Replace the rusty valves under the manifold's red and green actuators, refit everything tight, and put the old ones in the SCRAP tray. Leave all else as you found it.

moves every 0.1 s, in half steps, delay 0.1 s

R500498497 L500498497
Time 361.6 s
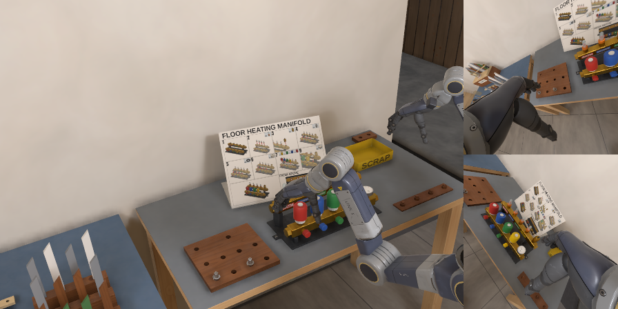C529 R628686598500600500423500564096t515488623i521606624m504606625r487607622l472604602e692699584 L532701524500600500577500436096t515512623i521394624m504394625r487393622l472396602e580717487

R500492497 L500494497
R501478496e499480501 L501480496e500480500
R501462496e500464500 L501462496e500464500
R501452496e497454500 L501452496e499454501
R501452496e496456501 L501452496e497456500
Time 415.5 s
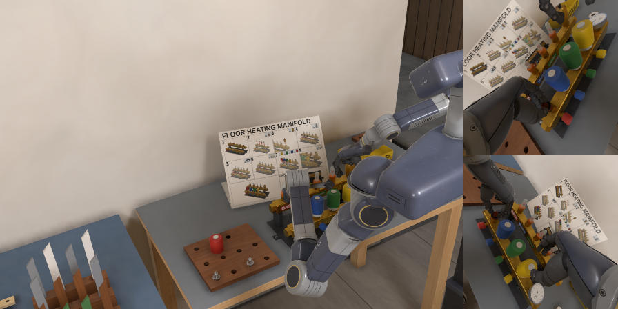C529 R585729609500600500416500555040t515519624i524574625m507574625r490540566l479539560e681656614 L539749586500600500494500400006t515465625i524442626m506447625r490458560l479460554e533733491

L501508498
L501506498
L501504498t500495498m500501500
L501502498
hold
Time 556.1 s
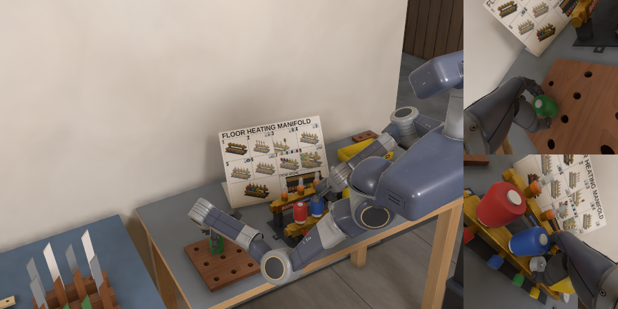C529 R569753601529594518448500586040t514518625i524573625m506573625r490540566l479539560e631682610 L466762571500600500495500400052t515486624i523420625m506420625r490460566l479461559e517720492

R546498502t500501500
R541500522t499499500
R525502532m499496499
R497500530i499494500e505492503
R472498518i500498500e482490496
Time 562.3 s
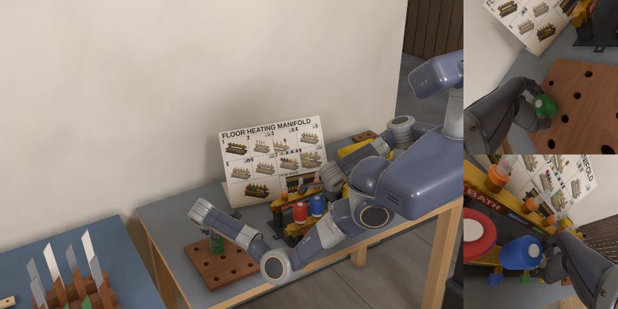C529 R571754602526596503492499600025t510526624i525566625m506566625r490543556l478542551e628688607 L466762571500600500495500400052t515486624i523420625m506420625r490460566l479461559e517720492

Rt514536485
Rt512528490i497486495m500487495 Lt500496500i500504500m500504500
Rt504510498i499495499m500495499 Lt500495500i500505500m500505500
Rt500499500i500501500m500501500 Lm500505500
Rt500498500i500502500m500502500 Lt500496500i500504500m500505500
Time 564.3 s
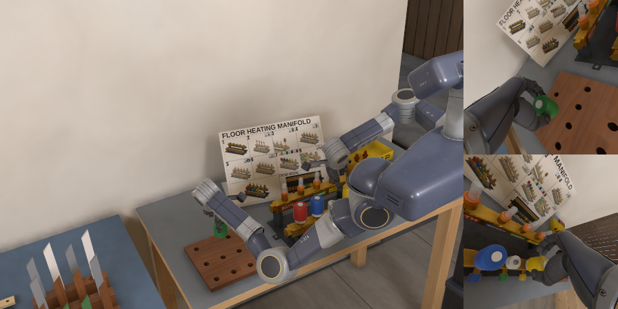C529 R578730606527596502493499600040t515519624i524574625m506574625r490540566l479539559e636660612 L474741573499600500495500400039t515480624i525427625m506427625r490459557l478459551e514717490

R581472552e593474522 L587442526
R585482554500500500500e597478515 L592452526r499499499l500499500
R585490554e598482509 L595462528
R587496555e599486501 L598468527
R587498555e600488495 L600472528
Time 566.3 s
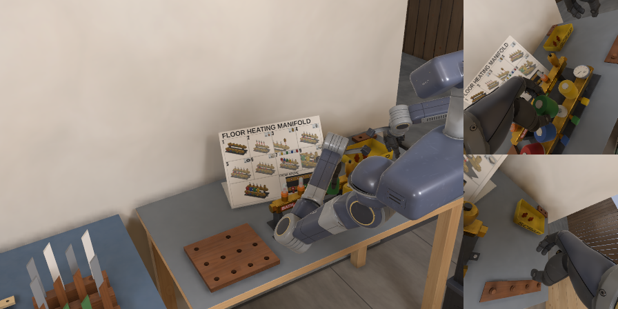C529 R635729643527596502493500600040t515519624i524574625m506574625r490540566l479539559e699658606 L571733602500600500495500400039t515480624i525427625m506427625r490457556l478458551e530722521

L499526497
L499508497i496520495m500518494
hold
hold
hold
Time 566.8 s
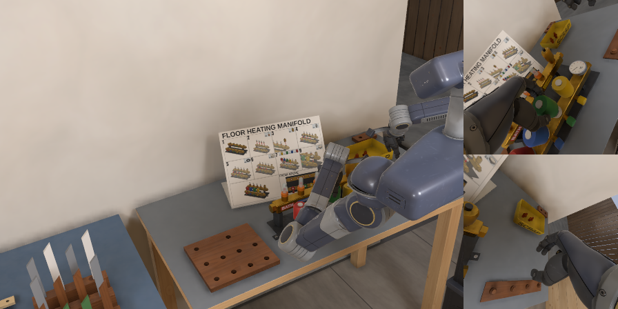C529 R635729643527596502493500600040t515519624i524574625m506574625r490540566l479539559e699658606 L571738602500600500495500400039t515480624i523426625m506427625r490457556l478458551e531724519

hold
R498498495 L498498495
L496498494
hold
hold
hold
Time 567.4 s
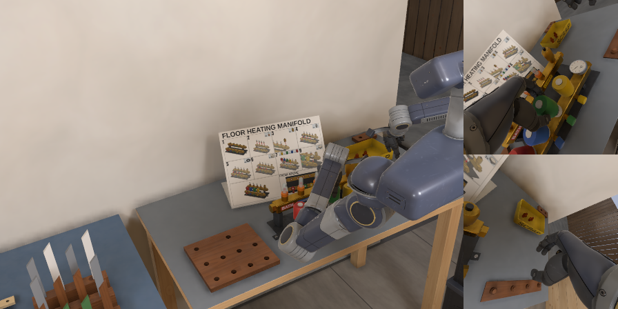C529 R635729643527596502493500600040t515519624i524574625m506574625r490540566l479539559e698658606 L571738602500600500495500400039t515480624i523426625m506427625r490457556l478458551e531724518

R499498497 L500500496503500499500
L498504490510500498500
L498506486516500499500
L499506484518500500500
L500506487515500501500
L502508492509500500500
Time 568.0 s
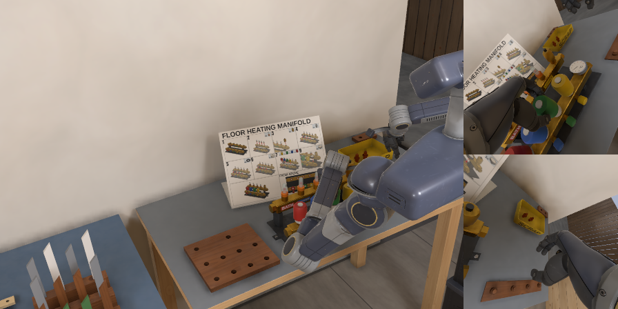C529 R634728643527596502493500600040t515519624i524574625m506574625r490540566l479539559e698658606 L571740600501599511495511401039t515480624i523426625m506427625r490457556l478458551e534730508

L502508496
L501510498
L498508499
L499504502497500501500
L499500506496500500500
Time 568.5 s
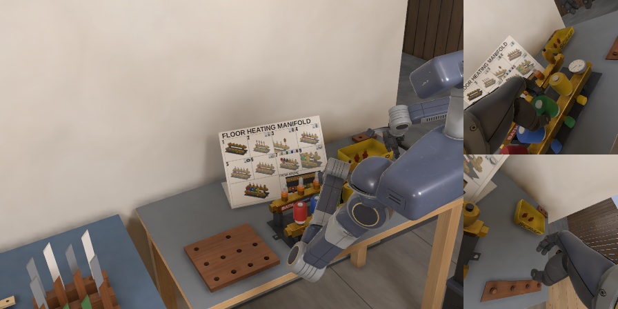C529 R635729643527596502493500600040t515519624i524574625m506574625r490540566l479539559e698658606 L571742600501599514495514401039t515480624i523426625m506427625r490457556l478458551e535732506

L500502509488500501500
L500504509482500500500
L500504504484500501500
L499504502488500501500
L500504500
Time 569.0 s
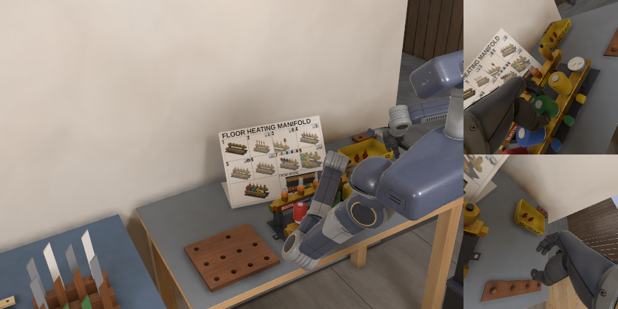C529 R634729643527596502493500600040t515519624i524574625m506574625r490540566l479539559e698658606 L571743601500600501495501400039t515480624i523426625m506427625r490457556l478458551e532727515

L499506497
L500508496
L499510497
L499510497
hold
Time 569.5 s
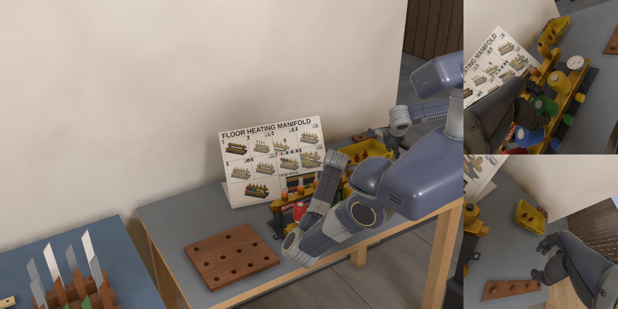C529 R635728643527596502493500600040t515519624i524574625m506574625r490540566l479539559e698658606 L571744602500600500495500400039t515480624i523426625m506427625r490457556l478458551e532727515

hold
L499502497
L499496497
L499496497
L499496497
hold
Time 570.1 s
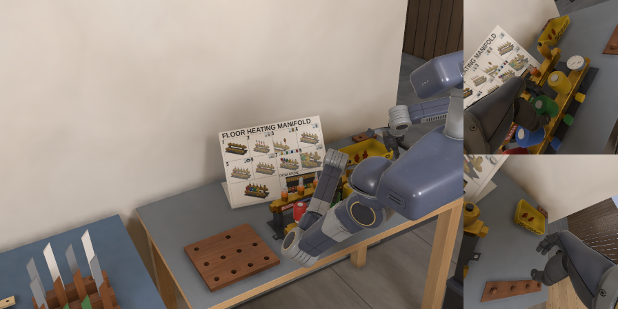C529 R634729643527596502493500600040t515519624i524574625m506574625r490540566l479539559e698658607 L571744602500600499495499400039t515480624i523426625m506427625r490457556l478458551e532727516

hold
Lt502470491i499515496m500514496
Lt500489498i499505499m500505499
Lt500501500i500499500m500499500
Lt500502500i499498500m500498500
Lt500503500i500497500m500497500
Lt500503500i500496500m500496500
Lt500506500i500494500m500495500r500500503l501502503
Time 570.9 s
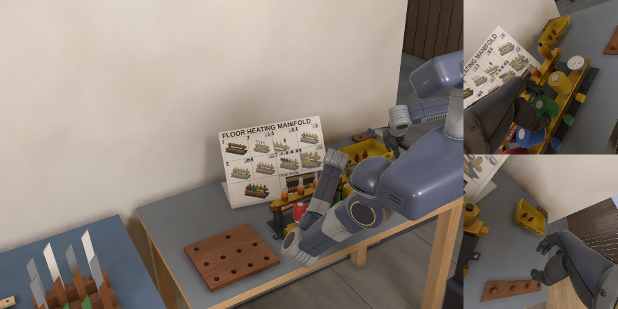C529 R635728643527596502493500600040t515519624i524574625m506574625r490540566l479539559e698658606 L571743602500600500495500400046t515484624i523423625m505424626r490457556l478458551e532727516

Lt500504500i500497500r500501504l500501503
Lt500502500m501498500r500502507l501502505
Lt500499500i500501500r500500504l500501503
L499496497r500499503
L499474497r500500502l500500502
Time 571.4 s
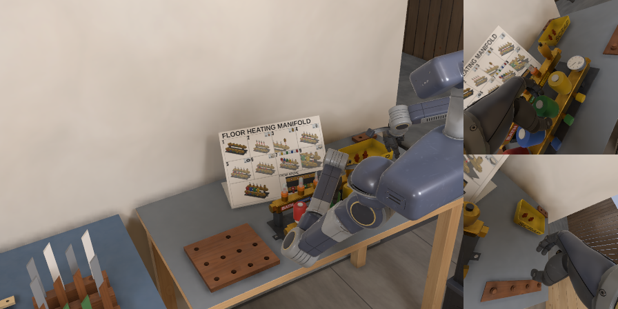C529 R635728643527596502493500600040t515519624i524574625m506574625r490540566l479539559e698658606 L571743602500600500495500400054t515488624i523419625m506419626r490459562l478460556e532727516

L498450495r500500502e483476523
L491432482e476470522
L481426465r500501501l501500502e476476508
L467440440r500501501e476490482
L455458419
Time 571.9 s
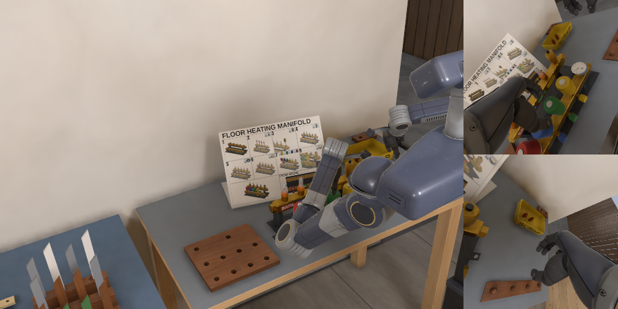C529 R635729643527596502493500600040t515519624i524574625m506574625r490540566l479539559e698658606 L568728597500600500495500400053t515487624i523420625m506419626r490459565l479461559e527721517

L448478409r500501501
L449490411
L458498427
L469500445
L483502470
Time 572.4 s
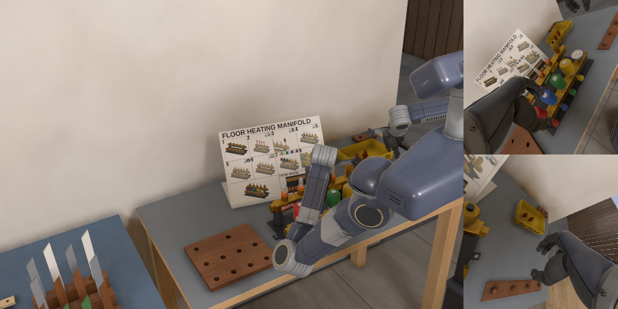C529 R634728643527596502493500600040t515519624i524574625m506574625r490540566l479539559e698658606 L556724577500600501495501400053t515487624i523420625m506419626r490460566l479461560e526727503

hold
L501500498
hold
hold
hold
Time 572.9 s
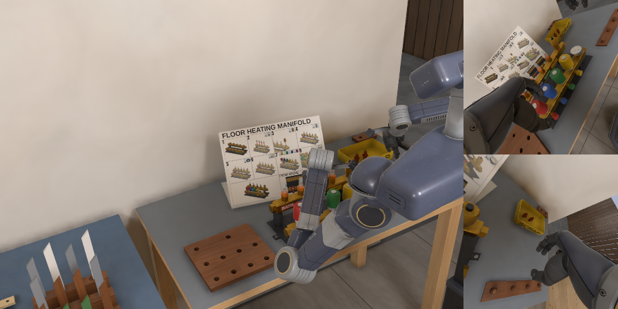C529 R634729643527596502493500600040t515519624i524574625m506574625r490540566l479539559e698658607 L554724573500600500495500400053t515487624i523420625m506419626r490460566l479461560e526728500

hold
hold
hold
hold
hold
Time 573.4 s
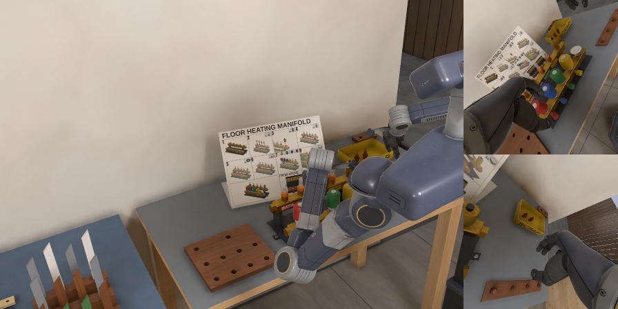C529 R634728643527596502493500600040t515519624i524574625m506574625r490540566l479539559e698658606 L554724573500600500495500400053t515487624i523420625m506419626r490460566l479461560e526728500

hold
hold
hold
hold
hold
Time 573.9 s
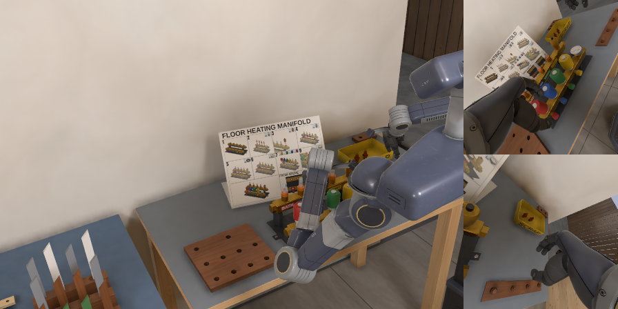C529 R634728643527596502493500600040t515519624i524574625m506574625r490540566l479539559e698658606 L554724573500600500495500400053t515487624i523420625m506419626r490460566l479461560e526728500

done
